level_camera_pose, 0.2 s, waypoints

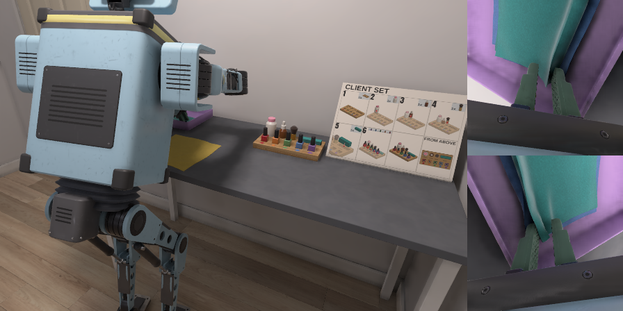R -234 482 1332, 21 88 43, 39 -48 79, 18. L -428 479 1436, 22 87 43, -38 49 -78, 18. Base. Camera 1314, 0 45 89, 100 -1 0
R441620583521588543539452579018 L393620609522587543462549422018 B500500500

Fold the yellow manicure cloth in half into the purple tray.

R441620584521588543539452579018 L393619610522587543461549422018
